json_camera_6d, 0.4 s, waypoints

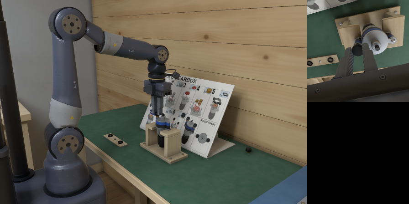R 16 36 1059, 1 96 28, 68 20 -70, 19. Base. Camera 492, -1 -96 -28
{"arm": {"position": [0.016, 0.036, 1.059], "rotation": [0.730, -0.198, 0.654, 0.684, 0.198, -0.702], "gripper": 0.019}, "base": [0.000, 0.000, 0.000]}

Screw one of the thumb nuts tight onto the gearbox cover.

{"arm": {"position": [0.016, 0.035, 1.058], "rotation": [0.575, -0.234, 0.784, 0.818, 0.154, -0.554], "gripper": 0.034}, "base": [0.000, 0.000, 0.000]}
